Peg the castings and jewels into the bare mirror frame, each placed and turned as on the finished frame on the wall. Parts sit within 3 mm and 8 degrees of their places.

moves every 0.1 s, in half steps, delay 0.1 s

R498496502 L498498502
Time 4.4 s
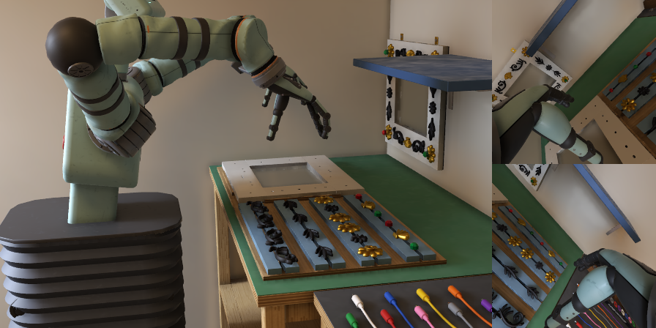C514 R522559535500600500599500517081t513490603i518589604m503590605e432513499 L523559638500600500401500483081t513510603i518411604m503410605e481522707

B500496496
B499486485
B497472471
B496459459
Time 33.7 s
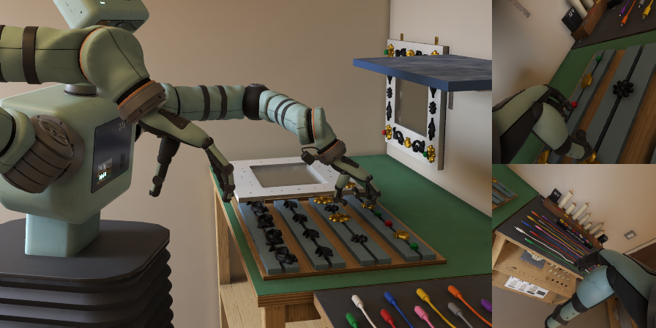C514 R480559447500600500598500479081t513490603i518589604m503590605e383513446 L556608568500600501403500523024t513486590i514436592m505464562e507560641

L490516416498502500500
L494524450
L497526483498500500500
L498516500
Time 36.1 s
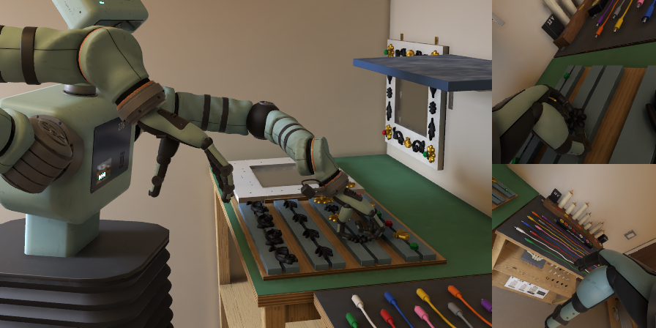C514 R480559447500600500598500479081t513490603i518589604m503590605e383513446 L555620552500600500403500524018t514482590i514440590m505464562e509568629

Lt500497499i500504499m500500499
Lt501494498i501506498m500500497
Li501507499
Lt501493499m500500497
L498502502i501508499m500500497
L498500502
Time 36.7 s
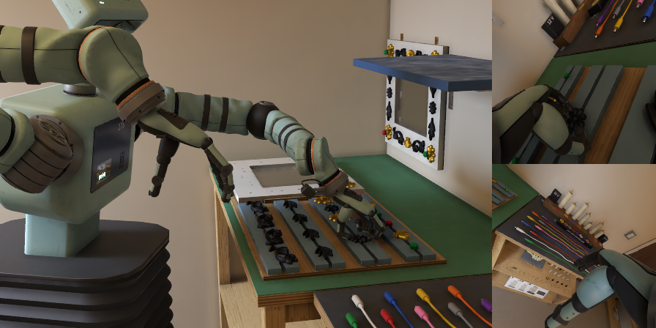C514 R480559447500600500598500479081t513490603i518589604m503590605e383513446 L555620552500600500403500524017t514481590i514439590m505464559e509568629

L496498501
Lt500492498i501508498m500500497
L498496502
L498494502
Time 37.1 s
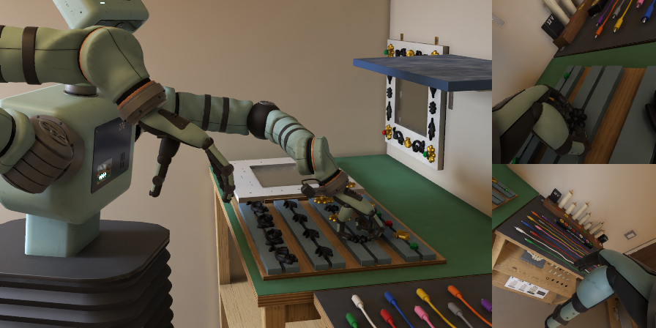C514 R480559447500600500598500479081t513490603i518589604m503590605e383513446 L555620552500600500403500525017t514482591i514440591m505463555e509568629

L498490502m500499498e502490498
L498488502
L497490504
hold
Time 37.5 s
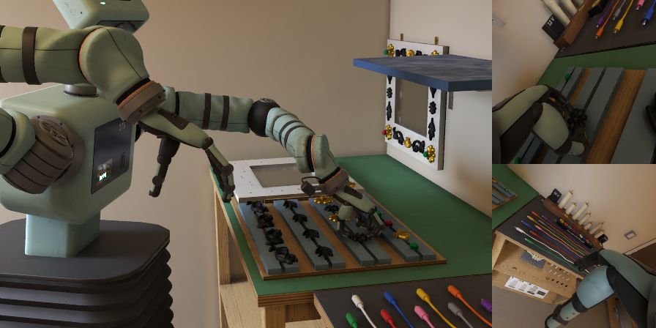C514 R480559447500600500598500479081t513490603i518589604m503590605e383514446 L555618552500600500403500525018t513481591i514440592m505463553e509566629

hold
hold
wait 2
L497498504
hold
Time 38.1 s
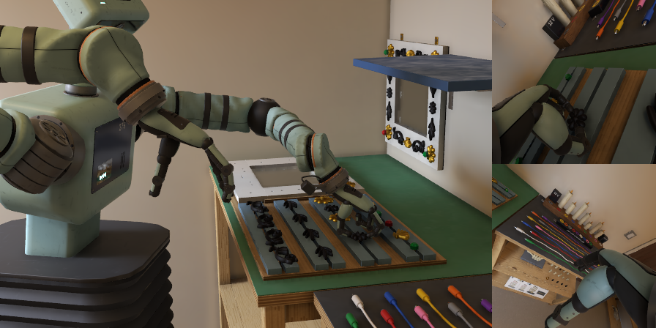C514 R480559447500600500598500479081t513490603i518589604m503590605e383513446 L555618552500600500403500525018t513481591i514440592m505462553e509566630

hold
hold
L497478504
L496458511500498500500
L489450543500494500500
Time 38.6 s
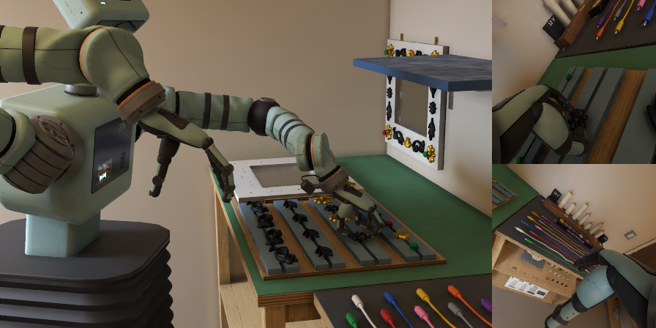C514 R480559447500600500598500479081t513490603i518589604m503590605e383513446 L555616553500600500403500525017t513481591i514440592m505462553e509565630

L483454576500490500500
L477470603500484500500
L472488619500482500500
L471496623500482500500
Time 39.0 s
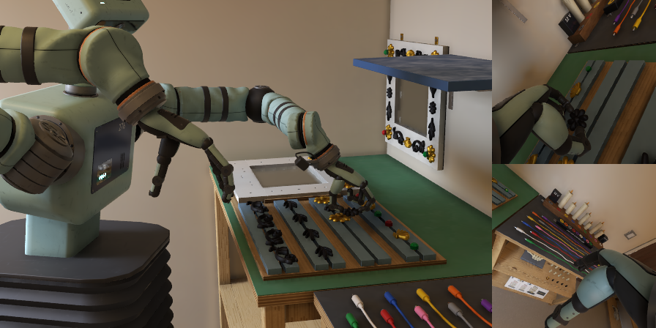C514 R480559447500600500598500479081t513490603i518589604m503590605e383513446 L552608567500600500401500517017t513481591i514440592m505462553e506559643

L471498623500482502500
L471498623500482502500
L471498621500482500500
L471498623500482500500
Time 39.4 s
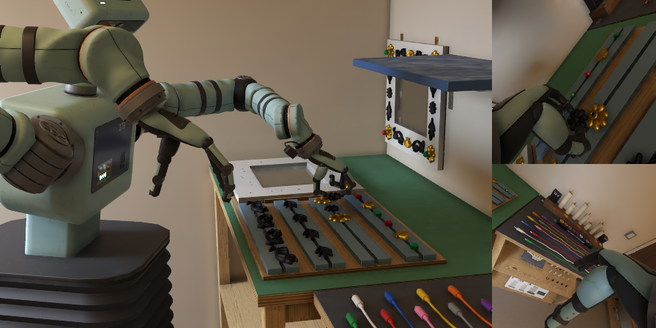C514 R480559447500600500598500479081t513490603i518589604m503590605e383514446 L546608594501600499400501504017t513481591i514440592m505462553e495555665

L471498623502482500500
L471498623502482500500
L473498621500482500500
L472498619500482500500
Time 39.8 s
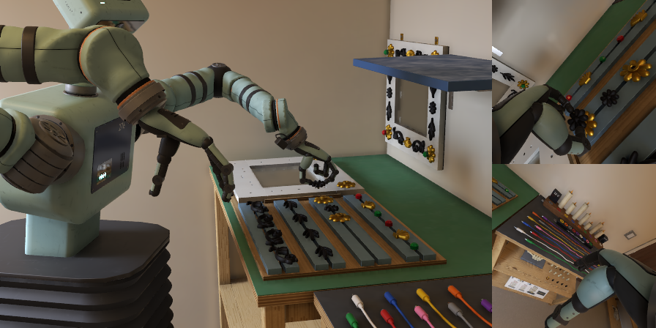C514 R480558448500600500598500479081t513490603i518589604m503590605e383514446 L540608624501600499401501488017t513481591i514440592m505462553e472545683

L472498619502482500500
L472498619502482500500
L472496619500482500500
L472496619500482500500
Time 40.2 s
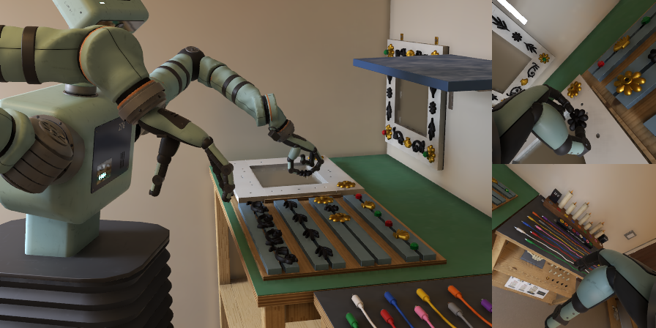C514 R480558448500600500598500479081t513490603i518589604m503590605e383514446 L535608647502600499403502477017t513481591i514440592m505462553e458536687

L471498621500480500500
L472498619500482500500e453472499
L472498619502482500500t501492497i501508497
L472498619502482500500
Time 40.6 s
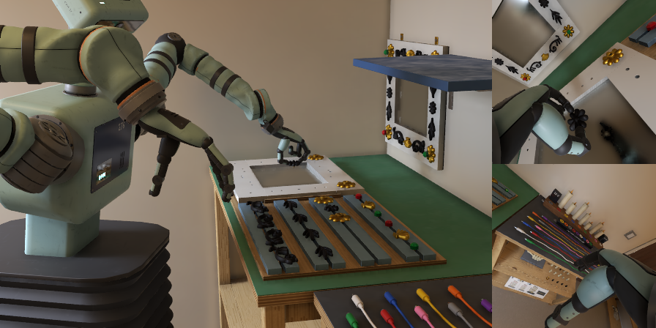C514 R480558448500600500598500479081t513490603i518589604m503590605e384513446 L529608674502600499407501463017t513481591i514440592m505462553e446527687

L472498619500482500500
L472496619500482498500
L472498617502482498500
L474506609502482500500
